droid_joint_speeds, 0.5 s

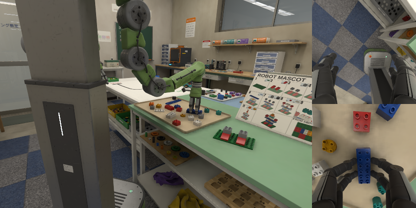R joints 43 0 27 84 126 141 90, 379 -473 25, 1 0 -100, 99 -13 1, 30, tips 18 -23 147, 18 23 147, -18 22 147, -18 -22 147. L joints 6 -45 92 70 69 -158 153, 397 230 157, 0 0 -100, 0 -100 0, 126, tips 18 74 147, 18 -74 147, -18 -74 147, -18 74 147. Torso joints 664. Base. Camera -630 -495 369, 92 25 -30, 27 -96 1

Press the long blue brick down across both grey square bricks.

[0.00, -0.03, 0.10, 0.00, -0.10, 0.13, -0.10, 0.92, 0.000, 0.047, -0.021, 0.000, -0.065, -0.033, 0.000, -0.056, -0.030, 0.000, 0.057, -0.030, 0.00, 0.00, 0.00, 0.00, 0.00, 0.00, 0.00, 0.00, 0.000, 0.000, 0.000, 0.000, 0.000, 0.000, 0.000, 0.000, 0.000, 0.000, 0.000, 0.000, 0.000, 0.000, 0.000, 0.000]
